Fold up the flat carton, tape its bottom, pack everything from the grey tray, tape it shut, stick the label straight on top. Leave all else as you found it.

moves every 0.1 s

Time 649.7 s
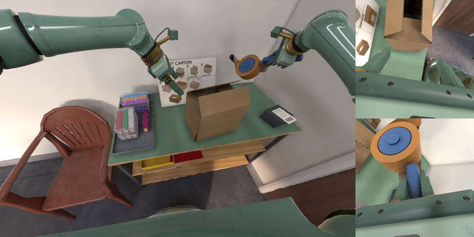C550 R601563388505573569526433569022e619550285 L502569349556582510518499402100e415517295 E493550

R502482500498473477500 L535502514500494500500
R502483501499473478500 L535502515500494500500
R503484501499472478500 L535502514501494500500
R503484500499472478500 L535504514501494499500
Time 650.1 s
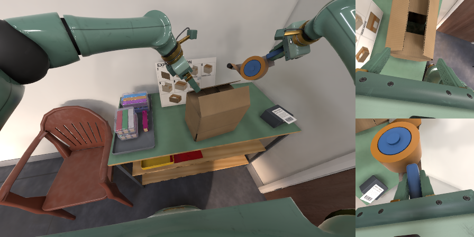C550 R602557388501574567474435572022e618547287 L516570356555582514526499403100e431519299 E493550

R502483500499472479500 L530509512501495499500
R502483501499472478500 L525515510501496500500
R502483501500472479500 L516519507501497500500
R502483501501471479500 L509523504
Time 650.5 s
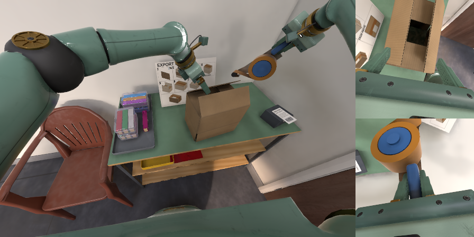C550 R603551389498576565429452552022e616544290 L526577360555582517531499405100e443524300 E493550

R502484500501471479500 L503525502
R500485500501471480500 L501525500
R499487500502471480500 L500526499
R497490500502470480500 L500525499500499500466
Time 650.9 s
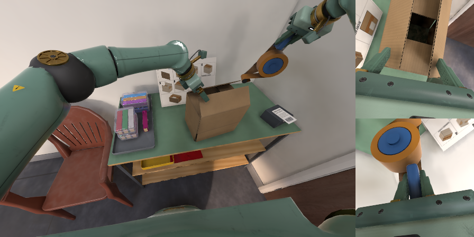C550 R604546390493576564404477515022e614542292 L527588360555582517531499405100e444531301 E493550

R494495499503470479500 L499523499
R490502498503471480500 L499521499
R487521497503474483500 L499520499
R485539496502479488500 L499520499
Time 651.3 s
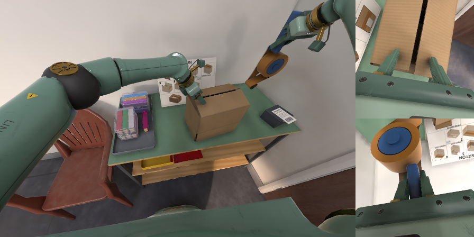C550 R599551389487576564403504476022e614544292 L527595360555581518532500405066e445536301 E493550

R488548496500488494500 L499519499
R492545496499496499500 L499518499
R495527497 L499513499
R498509498
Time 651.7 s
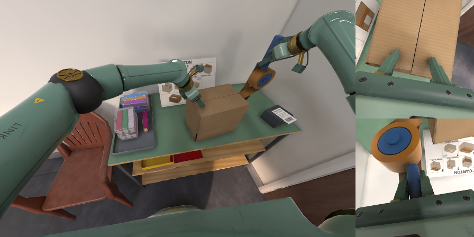C550 R596566388484576562405505469022e616552287 L526600360555581518532500405065e445540301 E493550

L500506499
R500498500
hold
hold
R500499500499499500500
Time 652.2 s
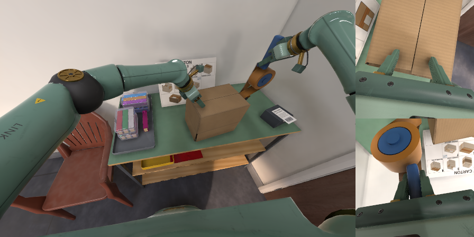C550 R596566388484577562405505469022e617552288 L526600360555581518532500405065e445540301 E493550

R496502499
R488507497500500499500
R481509495
R479504494
